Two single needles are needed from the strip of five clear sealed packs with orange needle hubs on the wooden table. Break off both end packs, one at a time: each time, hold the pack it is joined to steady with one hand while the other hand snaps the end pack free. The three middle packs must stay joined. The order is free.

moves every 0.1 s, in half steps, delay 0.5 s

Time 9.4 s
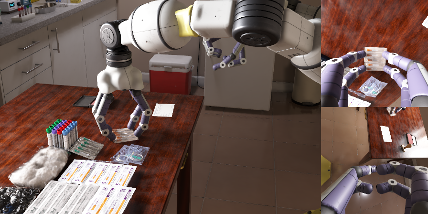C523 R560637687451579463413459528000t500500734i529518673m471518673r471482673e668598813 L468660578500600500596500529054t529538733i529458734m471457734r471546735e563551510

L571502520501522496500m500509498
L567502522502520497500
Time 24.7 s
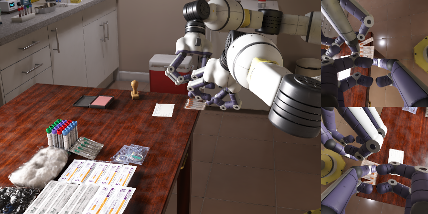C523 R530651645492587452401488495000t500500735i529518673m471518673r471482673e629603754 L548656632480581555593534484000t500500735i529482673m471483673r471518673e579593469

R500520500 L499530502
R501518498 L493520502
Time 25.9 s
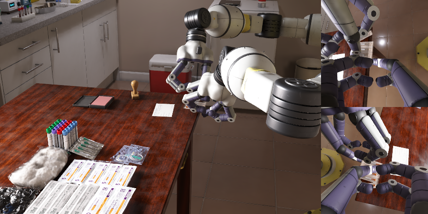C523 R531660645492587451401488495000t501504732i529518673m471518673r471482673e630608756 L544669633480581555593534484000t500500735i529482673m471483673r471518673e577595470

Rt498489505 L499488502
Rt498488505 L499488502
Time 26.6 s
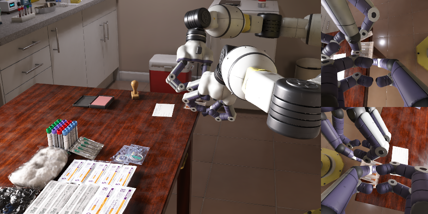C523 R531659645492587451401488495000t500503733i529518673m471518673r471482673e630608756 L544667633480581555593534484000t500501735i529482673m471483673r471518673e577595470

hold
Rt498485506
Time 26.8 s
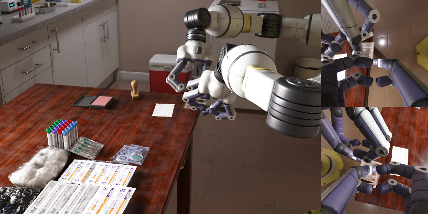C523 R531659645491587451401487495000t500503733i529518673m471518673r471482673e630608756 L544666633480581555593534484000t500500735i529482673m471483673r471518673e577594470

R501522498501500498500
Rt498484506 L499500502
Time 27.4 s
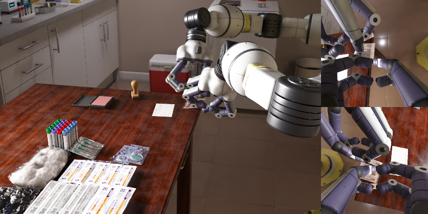C523 R530659645491587451401487495000t500502734i529518673m471518673r471482673e630608756 L544664633480581555593534484000t500500735i529482673m471483673r471518673e577594470

Rt499483507
Rt499482507
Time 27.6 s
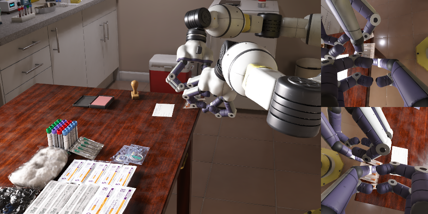C523 R531659645491587451401487495000t500502734i529518673m471518673r471482673e630608756 L544664633480581555593534484000t500500735i529482673m471483673r471518673e577594470

Rt499483507
hold
hold
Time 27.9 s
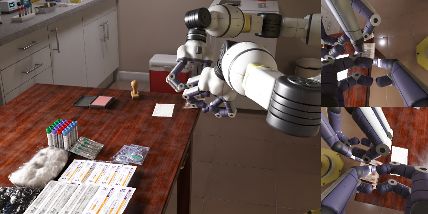C523 R530659645491587451401487495000t500501734i529518673m471518673r471482673e630608756 L544664633480581555593534484000t500500735i529482673m471483673r471518673e577594470

Lt500499500
hold
hold
Rt498483506
hold
Lt500501500
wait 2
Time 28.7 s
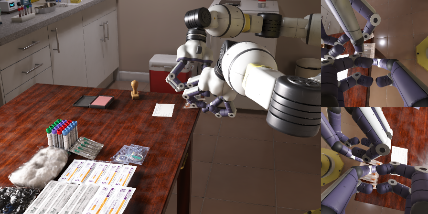C523 R530659645491587451401487495000t500501734i529518673m471518673r471482673e630608756 L544664633480581555593534484000t500499735i529482673m471483673r471518673e577594470

hold
Rt499483506
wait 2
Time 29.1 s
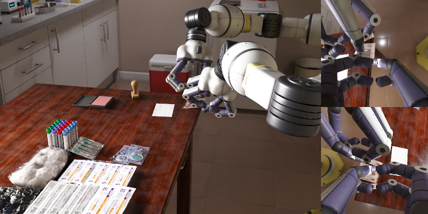C523 R530659645491587451401487495000t500501734i529518673m471518673r471482673e630608756 L544664633480581555593534484000t500500735i529482673m471483673r471518673e577594470

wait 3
L494502488
L490502474
L490502471
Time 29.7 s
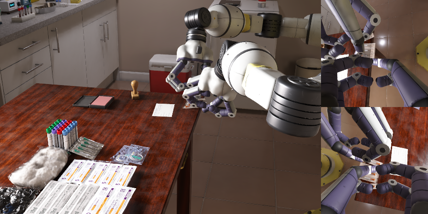C523 R530659645491587451401487495000t500500734i529518673m471518673r471482673e630608756 L544664633480581555593534484000t500500735i529482673m471483673r471518673e577594470

L493502477
L494504485
L495508491
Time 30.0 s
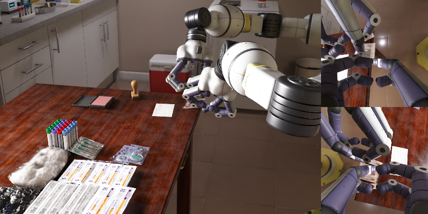C523 R531659645491587451401487495000t500500734i529518673m471518673r471482673e630608756 L544664633480581555593534484000t500500735i529482673m471483673r471518673e577594470

Rt498484506 L497518498
R498520499t498485506 L500526497
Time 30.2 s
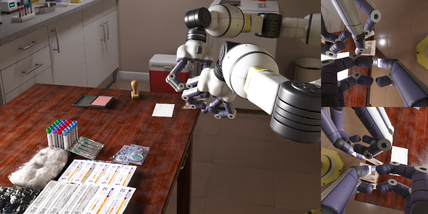C523 R531659645491587451401487495000t500500734i529518673m471518673r471482673e630608757 L543664629480581555592534484000t500500735i529482673m471483673r471518673e580598467

R496508499 L505522497
R496494502 L512510494
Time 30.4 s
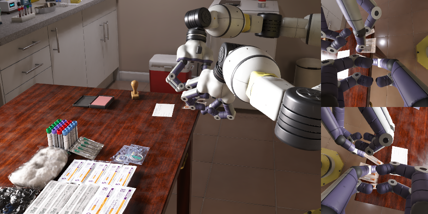C523 R531659645491587451401487495000t500500734i529518673m471518673r471482673e630608757 L542664627480581556593534484000t500500735i529482673m471483673r471518673e582600465

R505484509t499488504 L522496495
R519476521 L531484494
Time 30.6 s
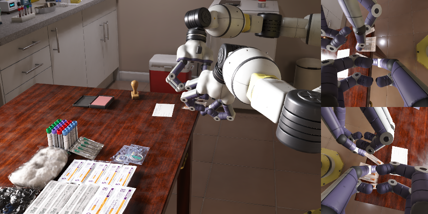C523 R531659645491587451401487495000t500500734i529518673m471518673r471482673e630608757 L542665627480581556592534484000t500500735i529482673m471483673r471518673e582601465

R536472541t501508497 L521462496
R550468560t501513496 L508440499
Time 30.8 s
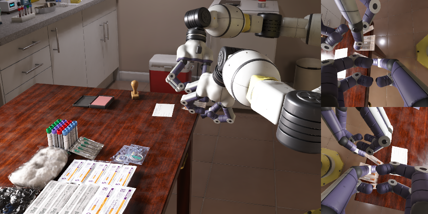C523 R530659645491587451401487495000t500499735i529518673m471518673r471482673e630608756 L542668627480581555593534484000t500500735i529482673m471483673r471518673e582601465

R553460565t501511496 L501426493498502499500
R551446561 L501418483
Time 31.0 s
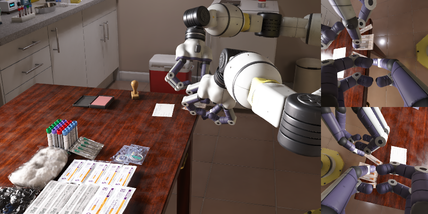C523 R530657645492587452401488495003t499489739i529518673m471518673r471482673e630607755 L544669626480581555593534484000t500500735i529482673m471483673r471518673e583602464

R549430554t500502499 L503410467
R547416553 L503404454
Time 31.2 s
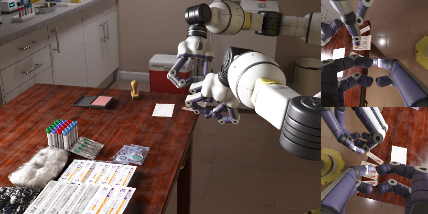C523 R533655648491587452401488495006t499486740i529518673m471518673r471482673e630606758 L547666625479581555592535484000t500500735i529482673m471483673r471518673e584604463

R548400556e529444541 L504392440e511508493
R546398552 L505392435
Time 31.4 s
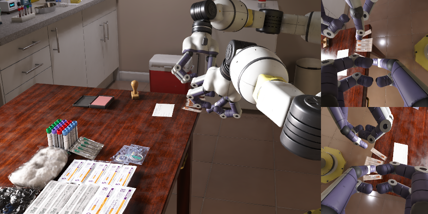C523 R539650656490587452401486496000t500498736i529518673m471518673r471482673e636604771 L547657625479581556592535484000t500500735i529482673m471483673r471518673e585603462

R530430534 L505430458
L501476486
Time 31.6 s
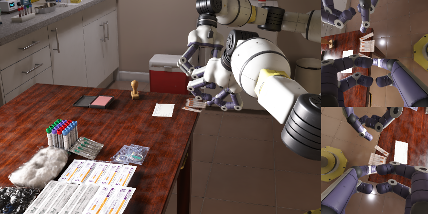C523 R543645661490587452401486496000t500499735i529518673m471518673r471482673e638603774 L548650623480581556592535483000t500500735i529482673m471483673r471518673e586603462

R497502500
hold
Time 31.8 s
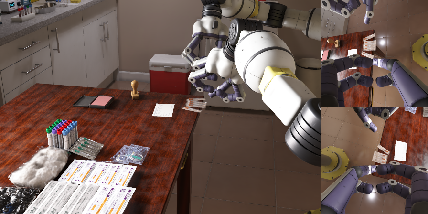C523 R550633668490587452401486496000t500500735i529518673m471518673r471482673e643597783 L548636615479580556592535484000t500500735i529482673m471483673r471518673e589607459

hold
hold
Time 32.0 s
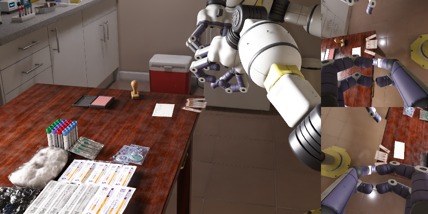C523 R554624672490587452401486496000t500500735i529518673m471518673r471482673e645592786 L550627610480580556592535484000t500500735i529482673m471483673r471518673e591609458

R500502500
hold
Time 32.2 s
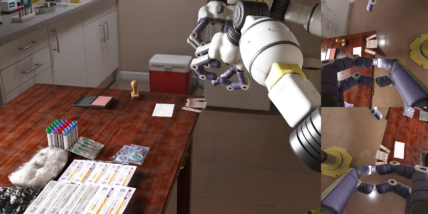C523 R553625672491587452401487496000t500500735i529518673m471518673r471482673e645592785 L549627610480581556592534484000t500500735i529482673m471483673r471518673e591608458

hold
hold
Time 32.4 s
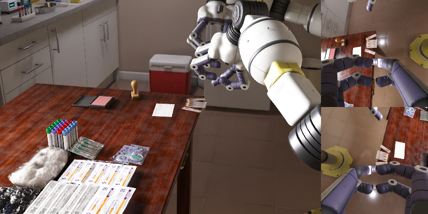C523 R554624672492587452401488495000t500500735i529518673m471518673r471482673e645592785 L549627610480581555592534483000t500500735i529482673m471483673r471518673e590608458

hold
hold
